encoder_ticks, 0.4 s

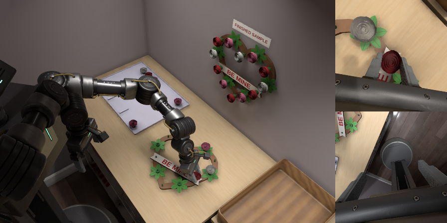R joints 135 0 -87 116 -69 41 -145, 316 21 419, 0 0 -100, 0 -100 0, 110. L joints 74 29 -88 75 -62 -22 116, 658 231 51, 34 -8 -94, -22 -97 0, 36. Torso joints 772. Base. Camera 700 -454 1190, -16 67 -72, 98 22 -2
3587,2050,1063,3368,1264,2516,401,110,2886,2382,1052,2898,1341,1798,3365,36,772,0,0,2048

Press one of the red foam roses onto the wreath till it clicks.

3586,2049,1060,3362,1263,2517,395,110,2883,2376,1039,2880,1356,1809,3355,34,772,0,0,2048
